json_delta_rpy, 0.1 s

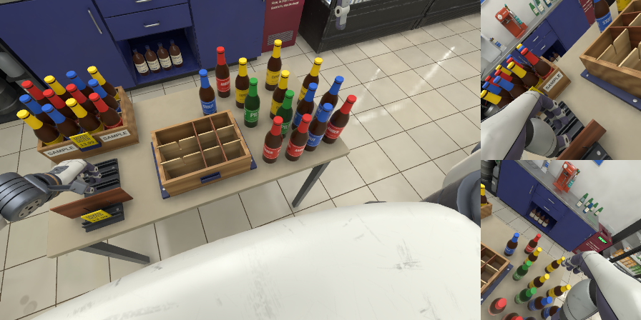R 489 -330 522, 0 0 -100, 100 0 0, 96, tips 15 -12 123, 21 106 124, 4 106 125, -13 107 122, -28 104 102. L 496 284 152, 1 -1 -100, -97 24 -1, 13, tips 14 -33 125, 23 -61 125, 6 -61 125, -10 -40 66, -21 -40 59. Base. Head -20 61. Camera 112 -23 744, 46 -17 -87, -35 -94 0

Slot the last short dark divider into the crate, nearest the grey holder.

{"left": {"position": {"x": -2.8, "y": 10.8, "z": -3.6}, "rotation": {"roll": 0.3, "pitch": 0.1, "yaw": 3.3}, "grip": 0.13}}
